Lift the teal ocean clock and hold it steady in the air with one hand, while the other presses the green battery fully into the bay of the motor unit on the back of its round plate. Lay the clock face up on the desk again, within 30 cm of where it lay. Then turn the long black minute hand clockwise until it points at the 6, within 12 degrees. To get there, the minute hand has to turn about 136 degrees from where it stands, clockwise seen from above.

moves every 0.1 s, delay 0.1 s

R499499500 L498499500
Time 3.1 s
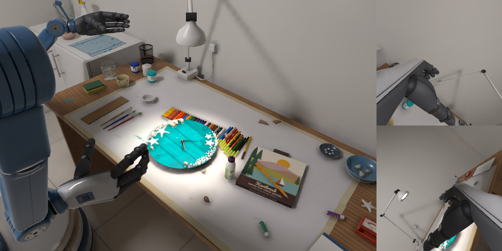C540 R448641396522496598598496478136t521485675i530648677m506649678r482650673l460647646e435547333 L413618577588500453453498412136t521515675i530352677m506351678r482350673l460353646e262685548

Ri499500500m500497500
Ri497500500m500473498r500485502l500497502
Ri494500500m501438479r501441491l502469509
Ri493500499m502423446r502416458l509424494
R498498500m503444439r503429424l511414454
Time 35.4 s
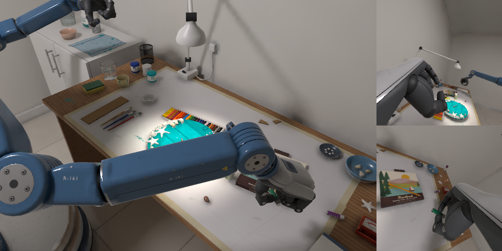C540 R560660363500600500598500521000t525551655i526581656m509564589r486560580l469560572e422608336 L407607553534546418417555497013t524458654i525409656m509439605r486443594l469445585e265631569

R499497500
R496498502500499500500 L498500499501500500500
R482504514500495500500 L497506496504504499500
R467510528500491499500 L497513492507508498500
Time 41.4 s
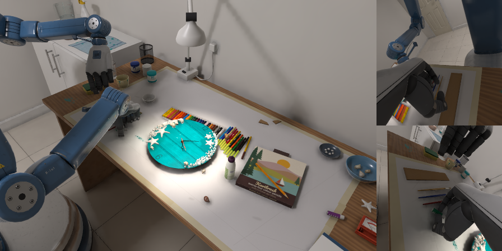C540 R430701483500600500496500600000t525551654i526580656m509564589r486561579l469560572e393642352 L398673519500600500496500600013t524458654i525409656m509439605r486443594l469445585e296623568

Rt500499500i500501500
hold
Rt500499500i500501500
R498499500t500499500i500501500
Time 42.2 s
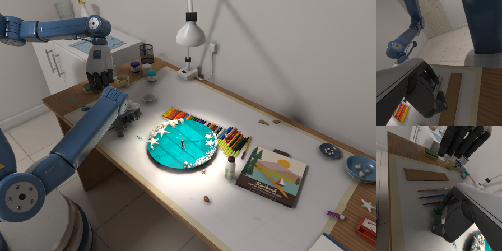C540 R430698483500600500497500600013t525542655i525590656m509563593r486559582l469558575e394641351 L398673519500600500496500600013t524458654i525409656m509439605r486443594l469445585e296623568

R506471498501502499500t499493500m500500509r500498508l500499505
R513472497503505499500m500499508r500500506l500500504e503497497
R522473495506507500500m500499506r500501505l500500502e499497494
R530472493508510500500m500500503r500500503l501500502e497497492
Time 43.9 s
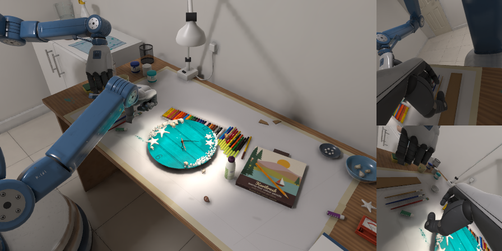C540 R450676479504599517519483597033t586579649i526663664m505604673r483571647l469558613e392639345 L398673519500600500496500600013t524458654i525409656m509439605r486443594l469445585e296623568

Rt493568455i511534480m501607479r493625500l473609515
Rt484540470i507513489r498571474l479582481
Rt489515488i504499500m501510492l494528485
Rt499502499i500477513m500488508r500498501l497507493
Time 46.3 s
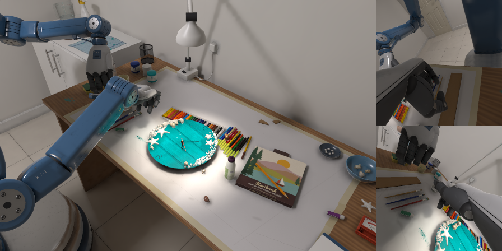C540 R450676479504599517518483597000t591636613i530591662m507620658r483590663l455597629e392639345 L398673519500600500496500600013t524458654i525409656m509439605r486443594l469445585e296623568

R506499498502502499500i500493501r500503503 L504501494
R518498496505506499500i500493501r500503503 L515503484
R527498494507509499500i499493501r500504503 L523505476
R531498493508510499500r500504503 L526505474
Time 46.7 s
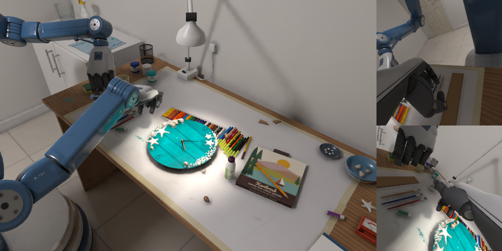C540 R455676478505598521524478595000t591636613i530582663m507620658r483594667l455597629e390639344 L403674515499600500496500600013t524458654i525409656m509439605r486443594l469445585e302624564

R530499493508510499500i500499502r500504503 L526505475
R529499493508510499500i500501503r500504503 L525504475
R529499493508510498500i500502503r500504503e487510509 L525504475
R529499494508511498500i500503503e487511511 L525505475
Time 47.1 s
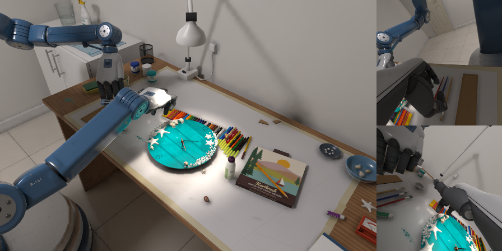C540 R469676476509594531537467587000t591636613i529580666m507620658r483599671l455597629e385642346 L414677505499600500496500600013t524458654i525409656m509439605r486443594l469445585e314623556

R528501495507511498500i500503503e489511512 L525505475
R529503494507510498500i500503503e491510513 L525505474
R529506494508510498500i500503503e492510514 L525505474e527490482
R530507494508511498500i500504503 L525505475e529481489
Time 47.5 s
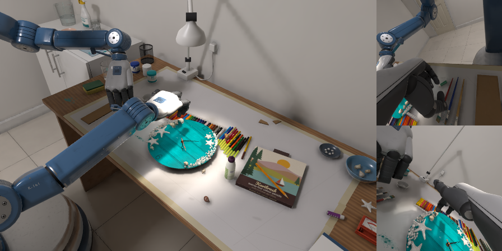C540 R482677473516590540548458577000t591636613i529584670m507620658r483601672l455597629e381646350 L425680494499600500496500600013t524458654i525409656m509439605r486443594l469445585e325621547

R529509494507511498500i500504503 L525504476e531476492
R529508495507510498500i500504503 L525504476500500498500e531474489
R522506496506508498500i500504503 L519503481e524479490
R510502498i500504503 L509500491
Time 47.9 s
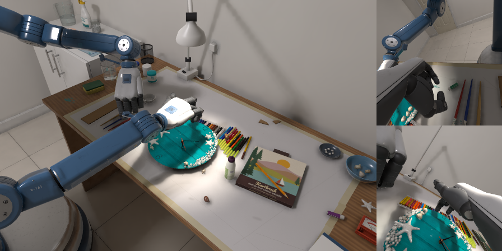C540 R496680471523585547558449564000t591636613i529590674m507620658r483601672l455597629e379649355 L436682483499600500497500600013t524458654i525409656m509439605r486443594l469445585e337611543

Ri500505502
Ri500505502
hold
hold
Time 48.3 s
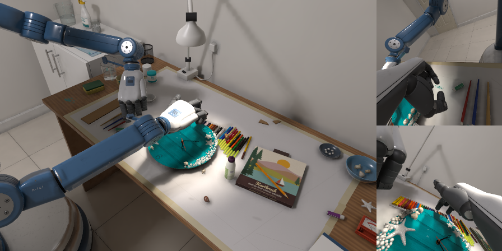C540 R497681471525584547559448562000t591636613i529596677m507620658r483601672l455597629e378650356 L438682482500600500496500600013t524458654i525409656m509439605r486443594l469445585e337610543

R510502512
R521504524
R526505530500499500500
R524506527
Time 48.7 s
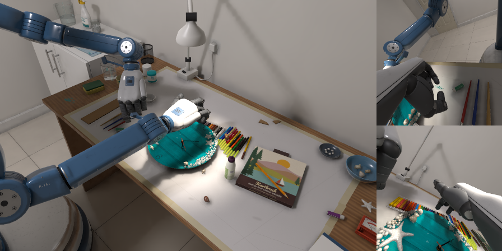C540 R504683479525585547559448562000t591636613i529597678m507620658r483601672l455597629e386650363 L438683482500600500496500600013t524458654i525409656m509439605r486443594l469445585e337611543

R519508522
R513510517
R507513511
R503514506
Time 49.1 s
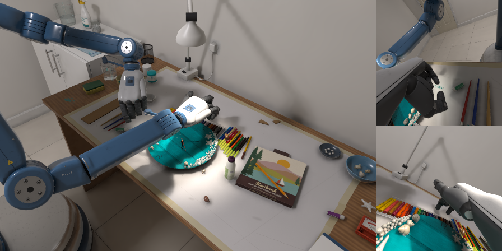C540 R511688486524585548559448562000t591636613i529597678m507620658r483601672l455597629e393650371 L438683482500600500496500600013t524458654i525409656m509439605r486443594l469445585e337611543

R500512503
R499509501500500499500
R499506500
R499505500
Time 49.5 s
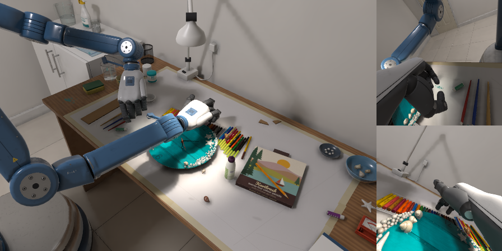C540 R512693487525584548558448562000t591636613i529597678m507620658r483601672l455597629e394650371 L438683482500600500496500600013t524458654i525409656m509439605r486443594l469445585e337611543

hold
R498500500
hold
hold
R499498500
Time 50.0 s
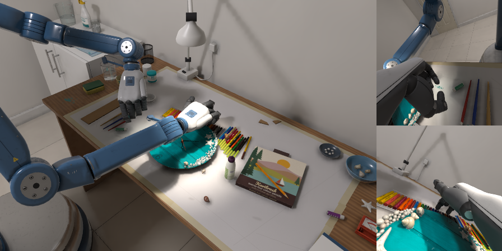C540 R512695487525584548558448562000t591636613i529597678m507620658r483601672l455597629e394650372 L438683482500600500496500600013t524458654i525409656m509439605r486443594l469445585e337611543

hold
R497499497e500501502 L496502499e503498499
R493500493 L493507499500501500500e501495504
R489501488 L490511500e501494506
R488500484500501500500 L489511500e500493507
R486500480500502500500 L489512500e499496506
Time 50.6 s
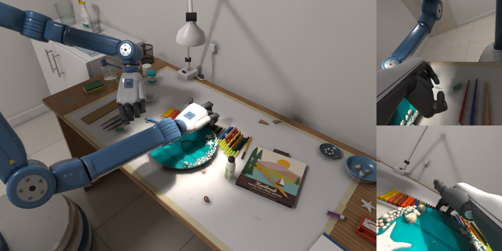C540 R509695484525584547558448562000t591636613i529597678m507620658r483601672l455597629e390650368 L435686482500600500497500600013t524458654i525409656m509439605r486443594l469445585e336608547

R483500475500504500500i501499500 L489512500
R480499471500505500500 L489512499500501500500
R478499469500505500500i501498500r499500500 L489512499
R477500469500504500500i500498500r499499501e469502485 L490512499
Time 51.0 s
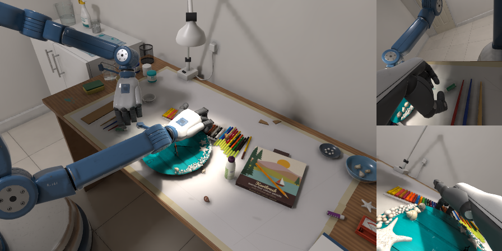C540 R501695471529584546562447558000t591636613i531597678m507620658r482601672l455597629e377652360 L431693481500600500498500600013t524458654i525409656m509439605r486443594l469445585e334610548

R477500470500504501500i499498500 L490512499
R477500471500505501500r501500500 L491510499
R476500471500505500500i499498499r501500499 L492508500500501499500
R475500471500504500500i499499499r501501499 L495506500
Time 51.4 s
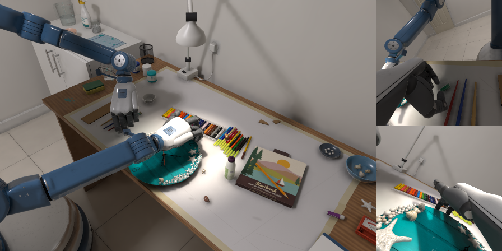C540 R492696458532584544566447553000t591636613i530597678m507620658r482601673l455597629e362652354 L427698481500600500498500600013t524458654i525409656m509439605r486443594l469445585e331613549

R476500472499504500500i499500500 L497505500
R478500475499504501500i500501500e469499495 L498504499
R481500479500504501500i501500500r500499500e473499497 L498504499
R487497487i501499500e484500499 L498503500
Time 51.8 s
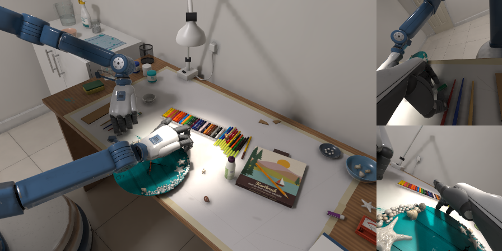C540 R484695448534584542569447550000t591636613i529598678m507620658r483602672l455597629e348651350 L427700481500600500499500600013t524458654i525409656m509439605r486443594l469445585e331614548

R496492497i501497500r499499500e495502504 L499503500
R500485501i501496499e500503507 L499503500
R498476499499500500500i500499500e497503506 L499503500
R490471492499501501500e488501502 L499502500500500500500
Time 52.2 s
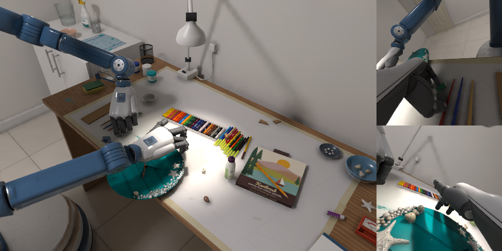C540 R482690446534584541570447549000t591636613i531595678m507620658r482601672l455597629e345652351 L427702481500600500499500600013t524458654i525409655m509439605r486443594l469445585e331615547

R480470484499502502500i499502500e479498497
R472472477498502502500e476489482 Li499499502
R468473473498502502500i500501500e475483472 Lt500501501
R466474471498502502500e476476465
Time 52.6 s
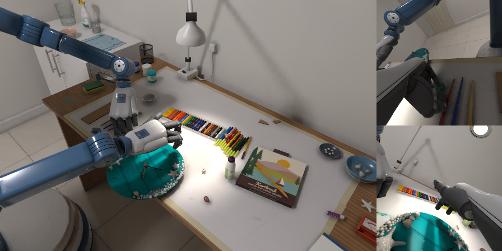C540 R473680439534586539572450548000t591636613i530597678m507620658r482601672l455597629e334648345 L427702481500600500499500600013t524458654i525409655m509439605r486443594l469445585e331615547

R466475470498502503500e476473464
R473480478499502503500e482479475 Li499498502
R486490489e492491489
Lt500499500
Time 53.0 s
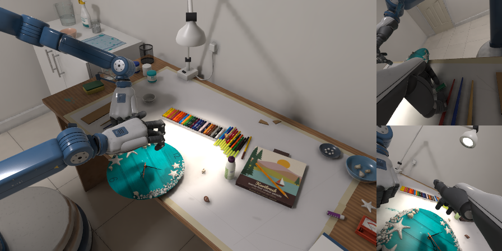C540 R461671428533587536575453546000t591636613i530597678m507620658r482601672l455597629e324640335 L427702481500600500499500600014t524459655i525409656m509439605r486443594l469445585e331615547

Li499498503
L499501501
Rt503497502i500502501 Li499497503
Rt516469520i500515503m500504504r500503501l500500501
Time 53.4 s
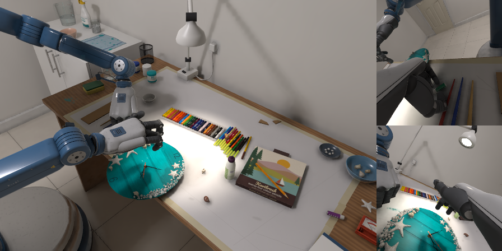C540 R461671428532588536575454546000t591636613i530597678m507620658r482601672l455597629e325640335 L427701481500600500499500600013t524458655i525410656m509439605r486443594l469445585e331615547

Rt509425547i500533503m499512512r500516503l501507509
R499499501t469387559i500539500m499520516r500527503l503525519 Li499496502
Rt419381541i500534495m499519513r501537500l505540517
Rt430422517i500519495r501523499l504540504
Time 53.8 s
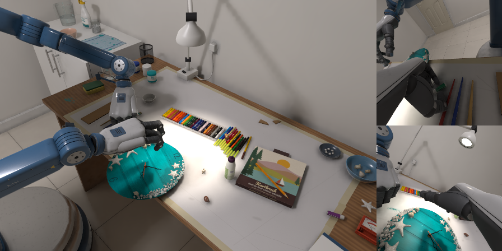C540 R461671428532588536575454547095t569524677i530640680m506640674r482629676l458625649e325640335 L427701481500600500499500600013t524458655i525409656m509438605r486443594l469445585e331615547

Rt455462499m500508503r500521497l502522497
Rt486487497m500506502r500511498l501507497
Rt491495498
Rl501501500
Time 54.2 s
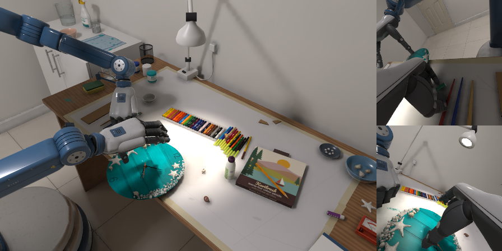C540 R461671428532588536575454547136t524485675i530642679m506649678r482649673l460646646e325640335 L427701481500600500499500600013t524458655i525409656m509438605r486443594l469445585e331615547

hold
R493499496499500499500t500507502i500501499m500496500r500497500l500498501 Lt500496500i500502501
R483499490499501498500t500510502i500498499m500493500r500493500l500496502e485485485 L499501500t500495500i500504501
R475499485500501497500t500513501i500495499m500490500r500490500l500495503e477476479 L499500501i500505501
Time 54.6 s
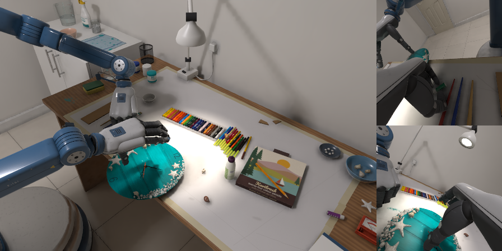C540 R459671427533588535575453547134t521488676i530640680m506647678r482648673l461644648e322637333 L427701481500600499499501600011t524456655i525410656m509438605r486443594l469445585e331615547

R472499484500501496500t500510500i500495498m500489500r500490500l500495503e472477483 Lt500497500i501505501
R472500485499502496500i500494499m500489500r500490500l500494503e470480489 Li501505500
R472501486499502497500i500492500m500489500r500490500l500492504e470480492 L498501501t500498500i501505500
R473503485499501497500t500487498i500490500m500489500r500489500l500492503e472478492 Lt500497499i500505500
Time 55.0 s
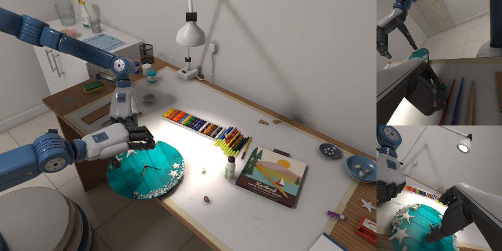C540 R448671420538586534574449545111t522501678i530633678m506633678r482634673l461635652e308627327 L427701481500600500499500600003t524452655i526416656m509439605r486443594l469445585e331615547

R474505485500501497500i500489500m500489500r500489500l500491503 Lt500496500i500504501
R474506485500501498500i500489500m500489500r500489500l500491501 Lt500501499i499500500
R474507485500501498500i500490500m500489500r500489500l500492500 L499500501t500499499i500501499m500500499r500500498l501500499
R474508485499501497500i500489500m500489500r500489500l500494499 Lt501497497i501503498m500500496r500500496l501499496
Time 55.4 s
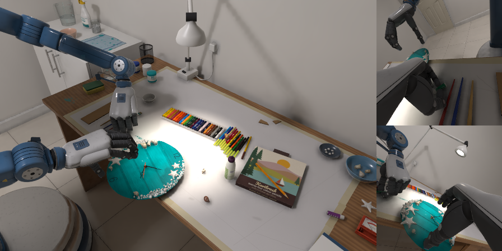C540 R436674413543584532572446544108t522488676i530618678m506618678r483619673l461620656e297617324 L427702481500600500499500600002t524452655i526419656m509438605r486443594l470445585e331615547

R473508485499501497500i500489500m500489500r500489500l500493499 Lt501496498m500501495r500500496
R474508486500501497500i500489500m500489500r500489500l500492500 Lt501496499m500500495r500500496l501499496
R476508487500501497500i500489500m500490500r500489500l500490500 Lt500496499i500503499m500500495r500500496l501499496
R481509489501501496500i500489500m500490500r500489500l500490500 L499498500m500500495r500500496
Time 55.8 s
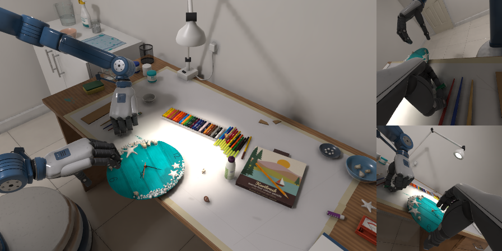C540 R427677408548582531570443543096t522488676i530605678m506605678r483606673l461611655e289606320 L427702481500600500499500600000t525450654i526420655m509439599r486443589l470444580e331615547

R485510491502501495500t500501500i500498500m500499500r500494500l500492500 L499495500m500500496r500499496l500499497
R489510494503500494500t500507502i500500499m500500499r500496500l500494500e510490487 L499492500i501504499m500500496r500499496l500499497
R493510496504500493500t500501500i500498500m500498500l500499500 L499490500m500500496r500499496l500499497
R496511497505500492500t500503500i500496500m500495500r500497500l500498500 L499487500
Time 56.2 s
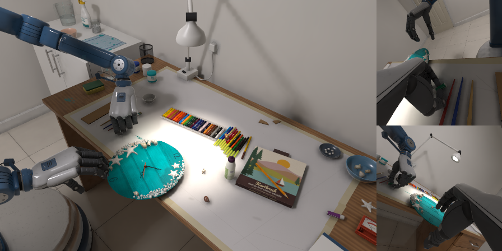C540 R422681404556576534564434540086t522492678i530599678m506600677r483597673l461601655e290601316 L427699481500600500499500600000t524450654i526420656m509439593r486442583l470442575e331614548

R496511498506500491500t500504499l500497500 L499481499t501495499m500499497r499499497l500499497
R496511499506500491500t499508499i500497500m500496500 L498477500500499500500e501490509
R497511499505500492500t500510499 L497476503500498500500e499489512
R497511499505500492500t500510500 L496476507499495500500i500504498m500498498r500498499
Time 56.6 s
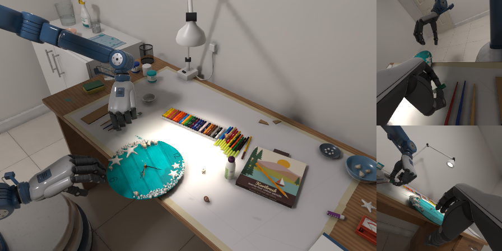C540 R421685404566564540555423533073t521500676i529595678m506595678r483595673l461598655e296603314 L426691481501600501497499600000t524450655i526420656m509438590r486442581l469441573e331610552

R496510499505500492500t500511500 L494477510499492501500
R497510499505500492500t500511500 L492477515500488500500
R497511499505500492500t500511500 L490477518500486500500r499498499
R498511499505500491500t500511500 L488477520499484500500
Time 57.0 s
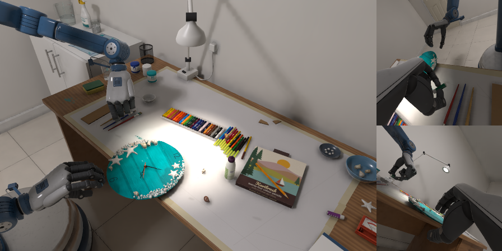C540 R420689404573552545544414527059t522514676i529594678m506594678r483595673l461598655e301610316 L424681487500600501481499598001t524450655i526420656m509436589r486440580l469441572e324608562

R499509500505500491500t500511500 L488477520499483500500
R501507501505500492500t499512500 L488477520499483500500e476491526
R503506502505500492500t499512500 L489477520499484500500
R504505503505500492500t500511500 L489477520500484500500
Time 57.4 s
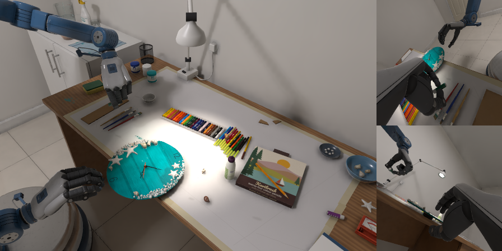C540 R420692404578540548534408521047t521526677i529594678m506594678r483595673l461598655e305618320 L420673495500600500460500592001t524450655i526420656m509436589r485439580l469441572e312605573

R505503504505500492500t500507500 L489477520500484500500
R505502503504500493500t500506500 L490481515500487500500
Rt500501500 L494490508
Rt500504499i500498500m500499500
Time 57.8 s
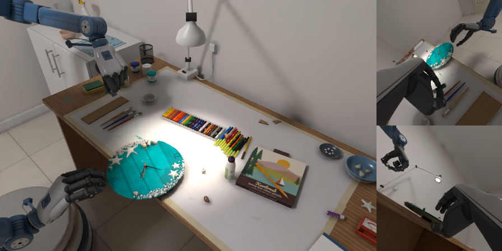C540 R423693405582527550523404514037t521536677i529594678m506594678r483595673l461598655e309625324 L416665502500600500442500581001t524450655i526420656m509436589r485439580l469441572e305602580

Rt500502500i500499500m499500500
Rt500502500
R503498503t500506499i500498499m500499499
R511498507t499500500i500501500m501500500
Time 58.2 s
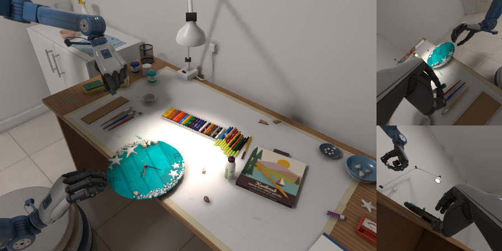C540 R423693405582528550524404515033t522539676i529593678m505594678r483595673l461598655e309625324 L416665502500600500442500582001t524450655i526420656m509436589r485439580l469441572e305602579

R518498511t500500501m500501500
R521498513t500498501
R520498513
R520497513
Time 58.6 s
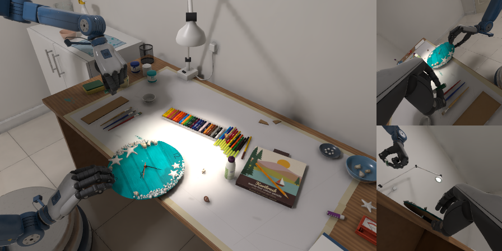C540 R431693410582528550523404514034t521539677i529594678m505594678r483595673l461598655e314629327 L416665502500600500442500582001t524450655i526420656m509436589r485439580l469441572e305602579

R518497512
R517497512
R514497510e512507503
R512496508
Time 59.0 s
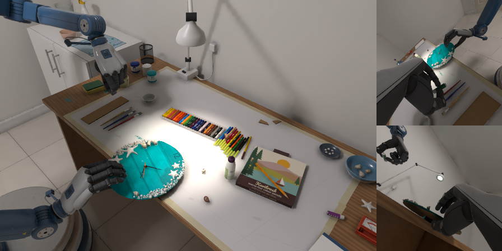C540 R440692415582528550523404514034t521539677i529594678m505594678r483595673l461598655e318633329 L416665502500600500442500582001t524450655i526420656m509436589r485439580l469441572e305602580

R508497506
R503498503
hold
hold
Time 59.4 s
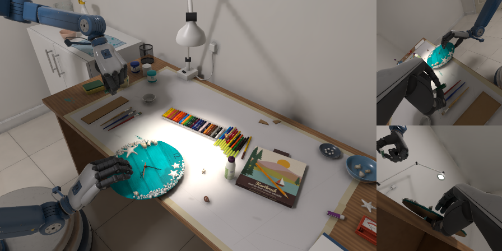C540 R442691417582528550524404515034t521539677i529594678m505594678r483595673l461598655e320634329 L416665502500600500442500582001t524450655i526420656m509436589r485439580l469441572e305602580

hold
Ri501493501m500492501r500491500
Ri501484496m501485494r499485495
Ri501484496m501485494r500485495
Ri499484495m501485493r501485494
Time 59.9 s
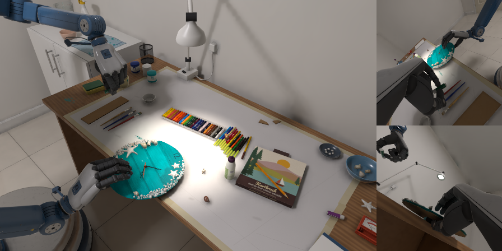C540 R442691417582528550524404515020t521539677i531580675m506581673r482581669l461598655e320634329 L416665502500600500442500582001t524450655i526420656m509436589r485439580l469441572e305602580

Ri499485494m501486492r502486493
Ri499485493m501486492r502486492
Ri499489494m500487491r502487492
Ri499492495m500490492r501489492
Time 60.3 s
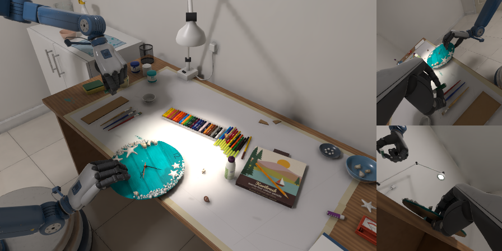C540 R442691417582528550524404515005t521539677i530564669m507566665r484566661l461598655e320634329 L416665502500600500442500582001t524450655i526420656m509436589r485439580l469441572e305602580

Ri499491494m499493493
Ri499491494m498490491
Ri499491493m500490490r502496495
Ri498491493m500489490r502495494
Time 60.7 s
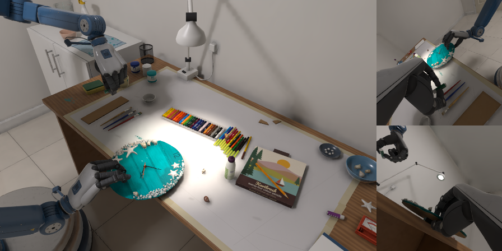C540 R443691417582527550523404514002t521536677i529559665m507559659r484558655l457597655e320634329 L416665502500600500442500582001t524450655i526420656m509436589r485439580l469441572e305602579

Rt501513499i500493494m501489489r502495494
R498501499t501519499i499493494m501490490
Rt501519499i498489491m502491490r501496497
Ri499487490r501497498
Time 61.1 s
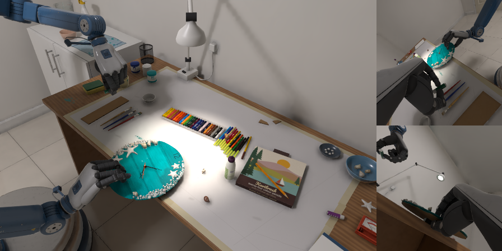C540 R443690417582526550522403514000t522537678i529558664m507558656r485557653l460598655e321634329 L416665502500600500442500582001t524450655i526420656m509436589r485439580l469441572e305602579

Rr501497499
hold
Rm501490491
Rm500490492r501497499
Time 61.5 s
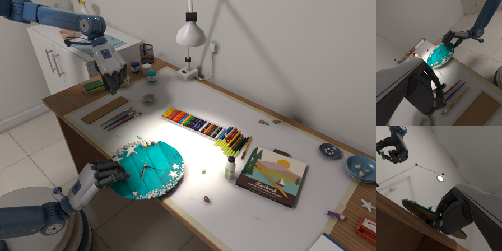C540 R442690417583525550521403514000t522537679i529558664m507558656r485557654l460598655e321634329 L416665502500600500442500582001t524450655i526420656m509436589r485439580l469441572e305602579

hold
hold
R499493501499500504500 L494495508500494500500
R499482503499499505500 L490490516500488500500
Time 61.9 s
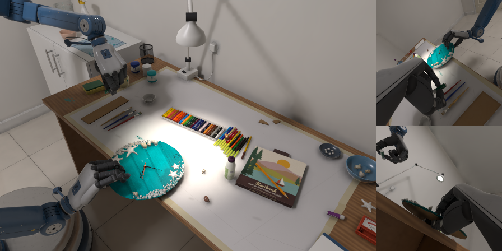C540 R443689417583526550521403514000t521538679i529558663m507558656r485556654l460598655e320634329 L415665503500600500440499580001t524450655i526420656m509436589r485439580l469441572e304602580

R498471508497498506500 L487488520499486499500
R497464515495497507500m500500499r499503500 L487488519499486499500
R498459523493495508500t501519497i499490492m500502500r499505501 L487489519500486500500
R498456530491492509500m500503501r498507502 L487488519500486500500
